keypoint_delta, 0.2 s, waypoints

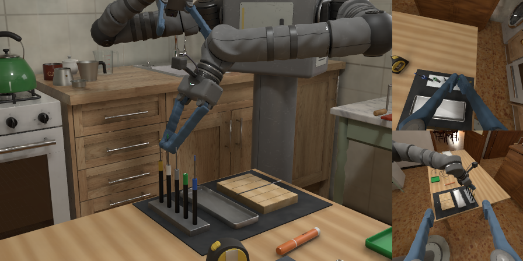R -30 80 1239, 23 61 -76, -91 -13 -39, 124. L -59 301 933, -48 81 -34, -58 0 81, 1. Camera 459, 0 27 96, 100 0 0

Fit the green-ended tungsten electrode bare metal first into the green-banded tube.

L500444500502500496497500503
